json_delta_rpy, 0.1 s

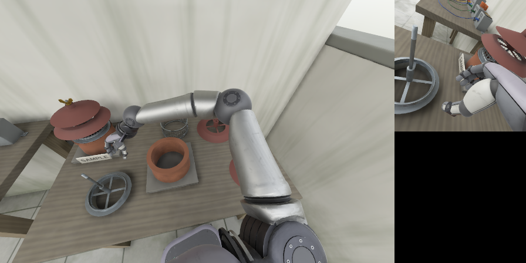R 494 139 145, -25 21 -95, 65 76 0, 46, tips 12 10 105, 18 69 105, 3 68 105, -10 70 102. Base. Camera 123 -32 585, 61 -27 -75, -40 -92 0

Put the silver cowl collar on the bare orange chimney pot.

{"arm": {"position": {"x": -5.0, "y": 13.0, "z": -10.7}, "rotation": {"roll": 0.5, "pitch": 1.1, "yaw": 3.0}}}
